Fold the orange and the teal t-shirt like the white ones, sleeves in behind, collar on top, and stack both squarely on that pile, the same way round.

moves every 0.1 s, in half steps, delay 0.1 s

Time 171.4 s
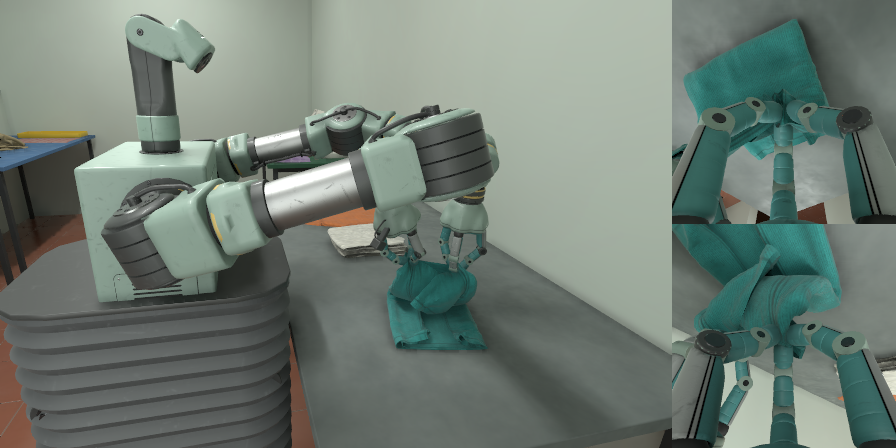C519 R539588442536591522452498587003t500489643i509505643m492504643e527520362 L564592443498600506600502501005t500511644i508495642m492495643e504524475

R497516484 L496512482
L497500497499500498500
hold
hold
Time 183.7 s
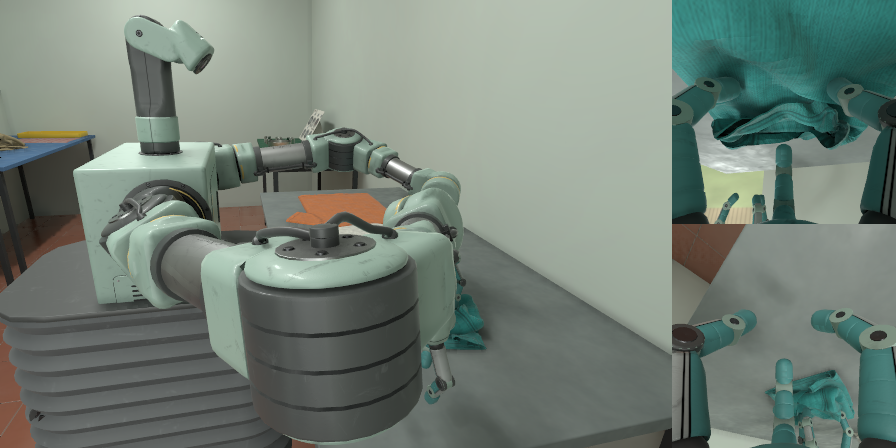C519 R527599367506599510458493590054t500464647i530518647m469518647e495532298 L553610434497594466591517539084t500550647i543475647m457475647e503538501

L493496452
L492498450
L492498450
L492498450
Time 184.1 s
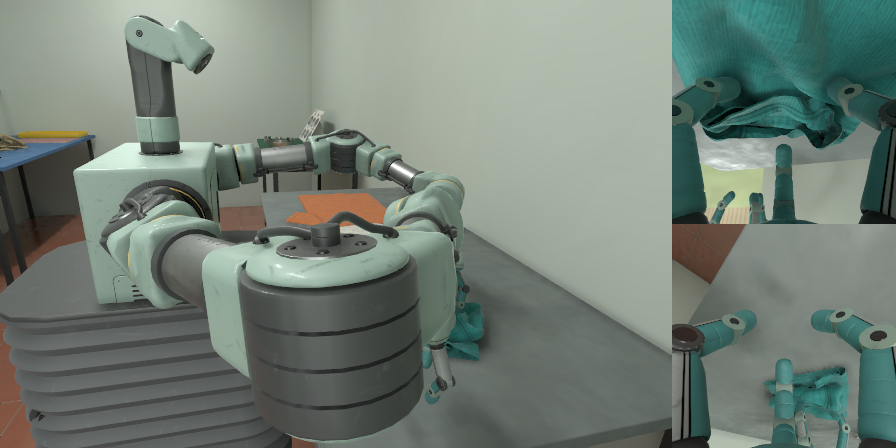C519 R527599367506599510458493590054t500464647i530518647m469518647e495532298 L552610426497594466591517539084t500550647i543475647m457475647e505538495

L493498452
L493498452
L491498452
L492500450
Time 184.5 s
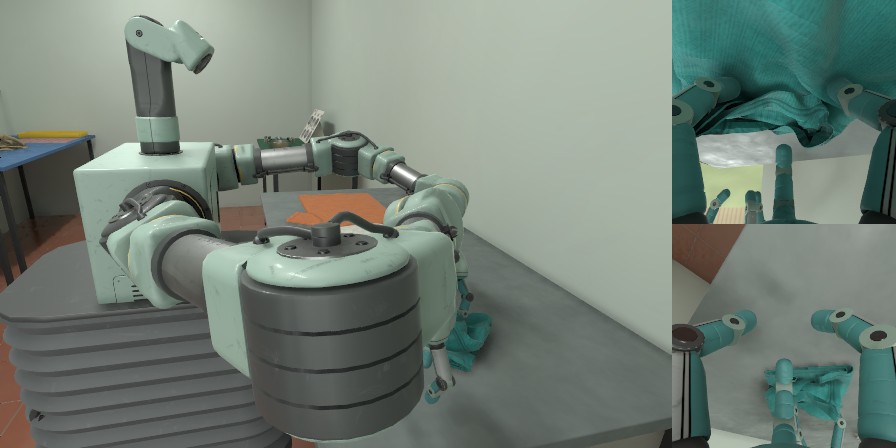C519 R527599367506599510458493590054t500464647i530518647m469518647e495532298 L551610418497594466591517539084t500550647i543475647m457475647e506539489

L492500450
L492500448
L492500448
L492500448
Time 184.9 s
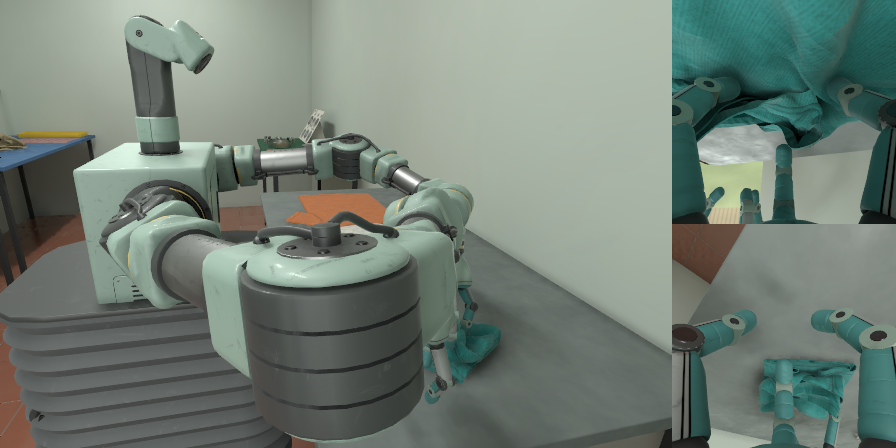C519 R527599367506599510458493590054t500464647i530518647m469518647e495532298 L550610409497594466591517539084t500550647i543475647m457475647e507539482

L493500452t500501500
L492500454
L493500458
L493500466t500500499
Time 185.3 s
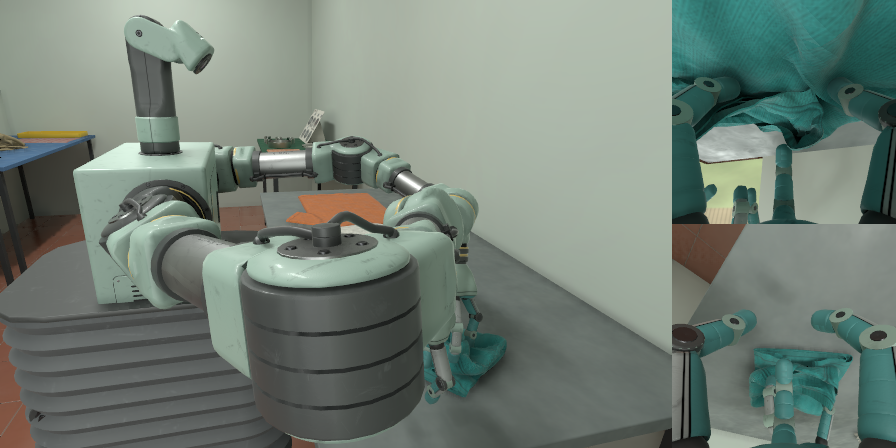C519 R527599367506599510458493590054t500464647i530518647m469518647e495532298 L549611401496594467591517539085t500550647i544475647m457475647e507540474

L495498472
L495492478
L495486483
L496474487
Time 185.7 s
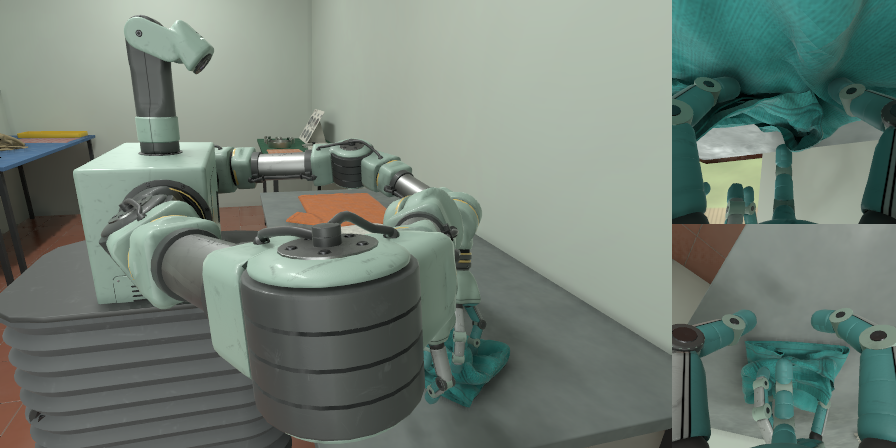C519 R527599367506599510458493590054t500464647i530518647m469518647e496532298 L549611395496594466591517539085t500550646i544475647m457475647e507541469

L497464490
L496456493t500500501
L496454495
L496464499
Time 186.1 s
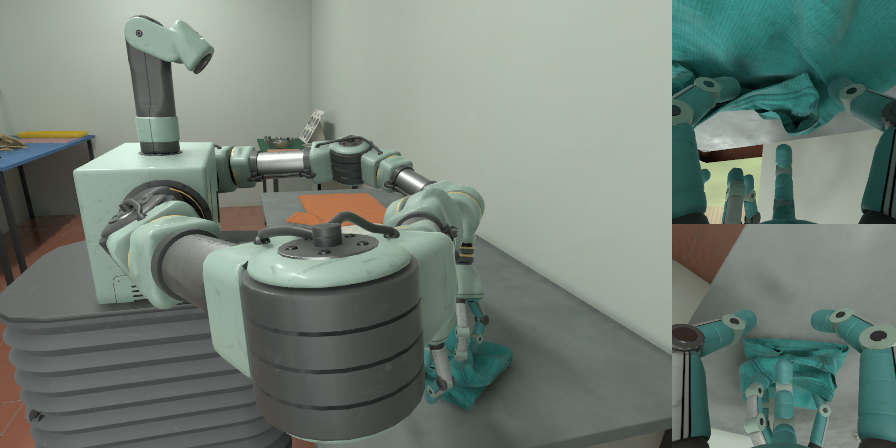C519 R527599367506599510458493590054t500464647i530518647m469518647e496532298 L549606393497594466591517539085t500550646i544475647m457475647e507538467

hold
L496492501
hold
hold
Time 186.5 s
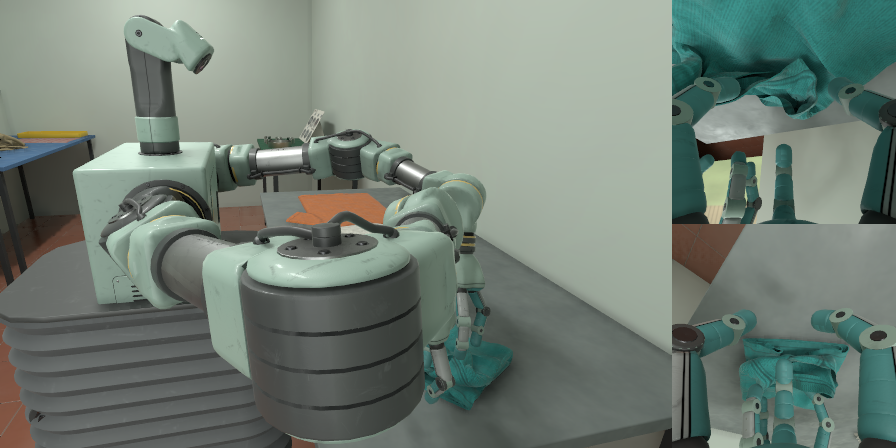C519 R527599367506599510458493590054t500464647i530518647m469518647e496532298 L549602393497594466591517539085t500550647i544475647m457475647e507536467

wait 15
R498492501498488501500t500501500 L499480511504502499500i499500500m501500500
R499486503498474501500i499499500m501499500 L502462518506506498500t500496499i494503499m505503499
R499482504496464501500t500505499i494496499m505497499 L503450530509508495500t500498500i498501500m502501500
R500480506496462501500t500503500i498499500m502498500e511480515 L501452537511508496500t500494499i493504499m507504499
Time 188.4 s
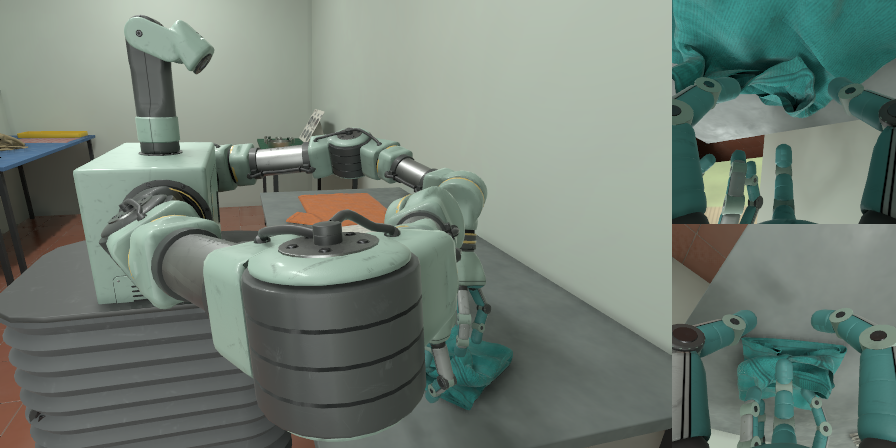C519 R528599367505599510453494588054t500465647i530518647m469518647e496532298 L549600394497595468591516538083t500550647i542475647m458475647e506534467

R501482508494462502500t500505499i495497499m505497499e514476517 L500460546511508496500t500499500i501500500m499500500
R503482510494462502500t500501500i499500500m501500500 L498470551513508496500i500501500m500501500
R503486510494460502500i500500501 L495480563513508496500t500500501m498499500
R504486511494460502500i500500501 L492488572516506497500i499500500m501500500
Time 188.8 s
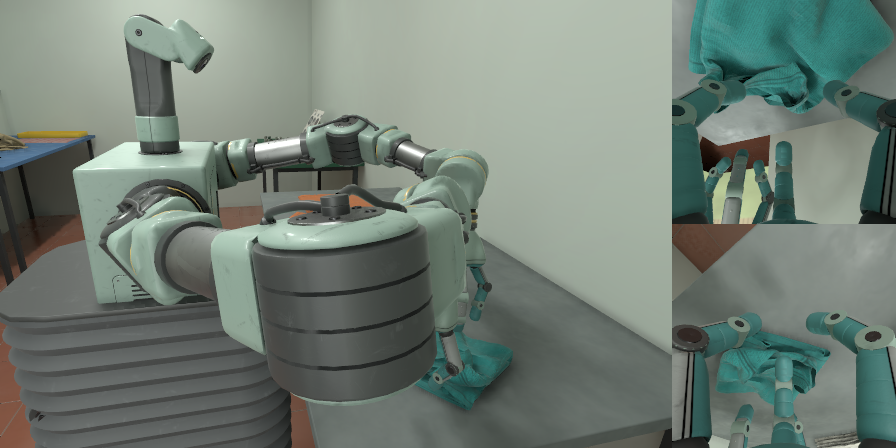C519 R528596368502600508435495576044t500470646i526515646m474515646e497528300 L550593400497596474593512535076t500546646i539477646m461477646e505528469

R506488511496460501500t500503499i495497498m504498499 L488492588516506499500t500495500i494503500m506503500
R504490513497462503500t500502500i498499499m501499500 L484494602516506499500t500498500i498501500m502501500
R507494515497460505500t500503499i494497498m504497499 L480494616516506497500t500495499i495503499m505503499
R511496520496460508500t500501501i500500501m501499501 L476494623516504497500t500499500i501500500m499500500
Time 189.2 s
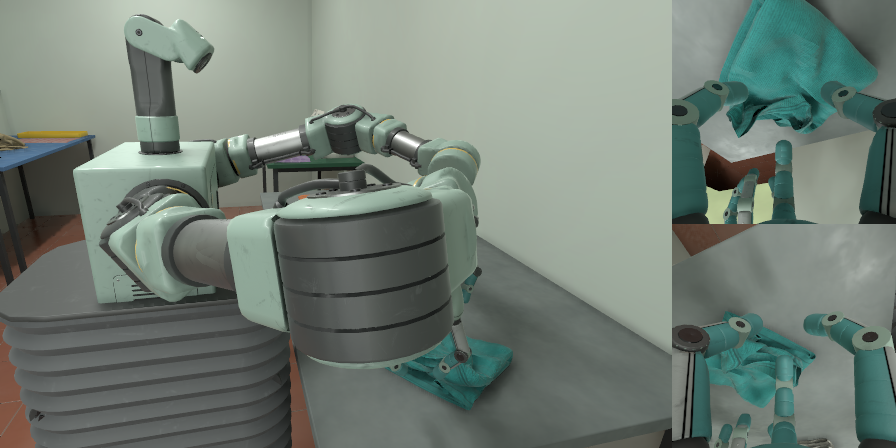C519 R529594370499600506419496559040t500471646i524514646m475515646e500526303 L549592414498598483594507532070t500543647i537479647m463479647e504523477

R515496527497458509500t500503499i496497499m504497499 L476496627518504498500
R519496532497458511500t500501501i501500501m500500501 L476496629518504498500i501499500m499500500
R523496539497456511500t500502499i497498499m503498499 L477496625518506498500
R527496544497456511500t500506498i492496497m507496497 L477496619516504499500t500499500i499500500m501500500
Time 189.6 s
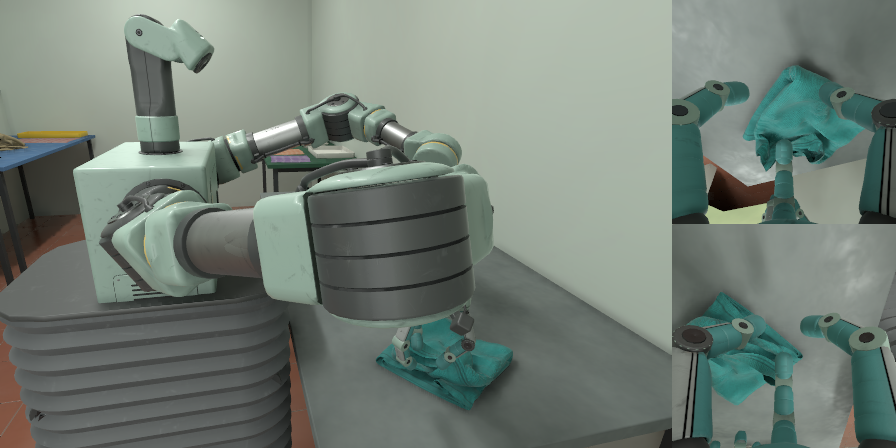C519 R531594374493600503408492538035t500473646i521512646m478513646e505524309 L545592435499600492595503530069t500542647i537479646m463479646e500517491

R530496549497456511500t500501500i499500500m501500500 L479498612512504498500t500495499i495503499m505503499
R532496555497458511500t500504499i495497498m505497498 L481498605506504500500t500498500i499501501m501501501
R535498556497458511500t500498501i502501501m498501501 L482500602t500496500i496503500m505503500
R536496560497458509500t500504499i495497498m505497498e546484592 L481498598t500499500i500500501m501500500
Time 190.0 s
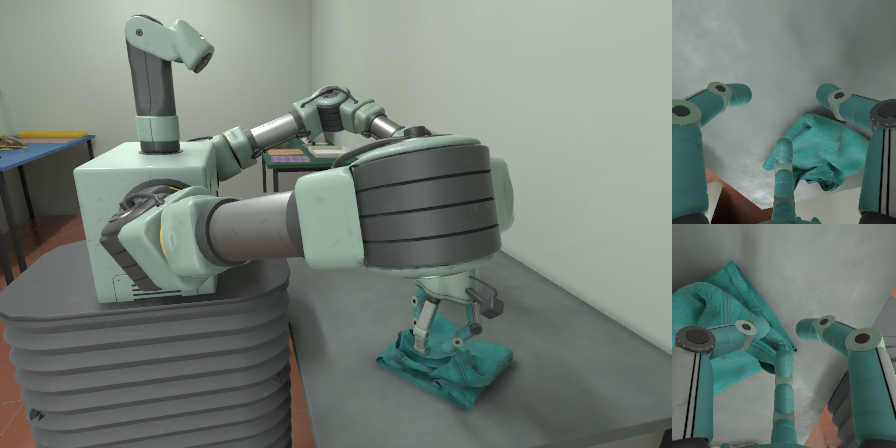C519 R536594381486599499402486514028t500476645i518511645m481511645e513521320 L542592454500600500596500528063t500539646i534480646m466481646e495514504

R538498559497456509500t500499501i501501501m498501501 L481500598500502500500t500501500m500499500
R539496561499456509500t500505499i494497498m506497498 L482500596500504500500t500501500m499499500
R536498560499456511500t500498501i502501502m498501502 L484502595
R536496560499458511500t500505498i495497498m506497498 L484502593i499501500
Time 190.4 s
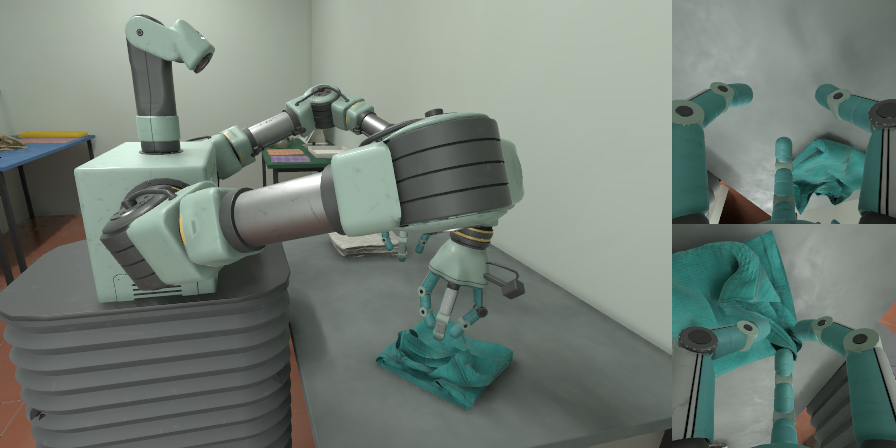C519 R543594390480598493403480490024t500478645i516509644m483510644e520519335 L540592470500600500597500526062t500539646i534481647m467480646e489513516

R533498557497458511500t500500502i504502503m497502503 L483504592500502500500t500496499i494503498m505503499
R532498555497458511500t500502500i498498500m502499500 L484504589500504500500t500498500i499501500m501501500
R530498549497456511500t500499502i503502503m497501503 L484504587t500497499i496502499m504503499
R527498544497456511500t500502499i497498499m503498499 L483504585t500501501i501499501m499500501
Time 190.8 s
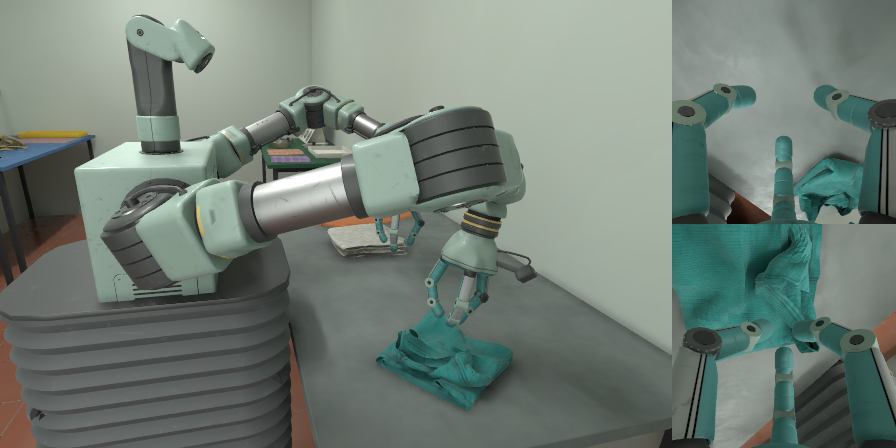C519 R549594400476596487409473467022t500480646i516509645m484510645e525518351 L538593486500600499597500524056t500537646i531482646m469482646e483514527

R522498537497456511500t500507497i491495496m509495496 L484504583502502499500t500500501e468506538
R518496530497456509500t500501500i498499500m501499500 L484506581502504499500t500501501i500500501m499499501e469506535
R513498521499456509500t500504499i495497498m505497498 L485506578t500496499i495503499m505503499
R509498514499460509500t500497502i503502502m497502502 L486506574t500499500i500501500m501500500
